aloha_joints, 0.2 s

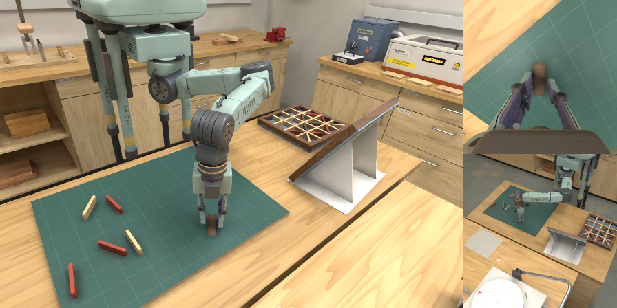R joints -30 105 90 92 -106 -89 -27, 743 -161 42, 0 0 -100, -57 -82 0, 28. Torso joints 617. Base. Camera 1146 -441 548, -65 53 -55, 61 79 4
[-0.520, 1.840, 1.570, 1.605, -1.841, -1.561, -0.476, 0.23, 0.617, 0.000, 0.000, 0.000]

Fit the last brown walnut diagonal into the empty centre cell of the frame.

[-0.520, 1.825, 1.580, 1.612, -1.826, -1.550, -0.480, 0.23, 0.617, 0.000, 0.000, 0.000]
